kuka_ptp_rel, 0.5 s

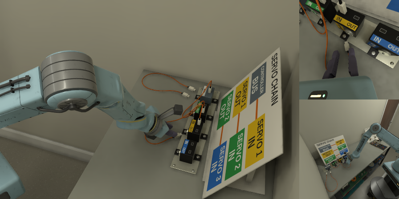R joints 48 59 33 108 -163 36 -58, 628 -255 36, 66 -25 -71, -35 -94 0, 25. Torso joints 542. Camera 97 -732 855, 49 54 -69, 74 -68 -1

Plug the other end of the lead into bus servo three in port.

PTP_REL {A1 1.01, A2 3.79, A3 2.12, A4 -3.17, A5 1.41, A6 0.35, A7 -4.58}
